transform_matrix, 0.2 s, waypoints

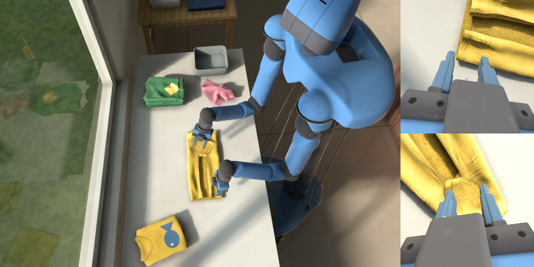R 480 -71 101, 23 6 -97, 86 -48 17, 40. L 438 191 81, 18 -6 -98, -5 -100 6, 40. Base. Camera 585 935 1676, -6 -56 -83, -98 18 -5
right matrix: 0.454 0.860 0.233 0.480 0.875 -0.479 0.064 -0.071 0.167 0.175 -0.970 0.101; gripper: 0.040
left matrix: 0.983 -0.046 0.180 0.438 -0.035 -0.997 -0.063 0.191 0.183 0.056 -0.982 0.081; gripper: 0.040
base: 0.000 0.000 0.000

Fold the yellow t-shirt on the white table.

right matrix: 0.374 0.896 0.240 0.489 0.913 -0.401 0.073 -0.066 0.162 0.191 -0.968 0.102
left matrix: 0.976 -0.124 0.180 0.435 -0.113 -0.991 -0.071 0.193 0.188 0.049 -0.981 0.081
